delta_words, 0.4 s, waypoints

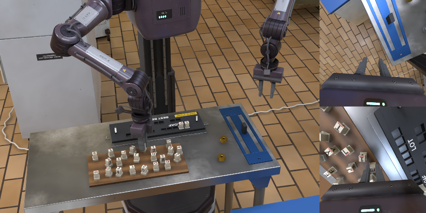R -110 1080 1361, 0 100 0, 30 0 95, 15. L 388 998 1564, 0 100 0, -92 0 38, 34. Base. Camera 1118, -2 55 83, 100 4 0

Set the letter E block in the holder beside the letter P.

R right 7 up 48 away 6 cw 1 close 15 L right 0 open 1 B500501500
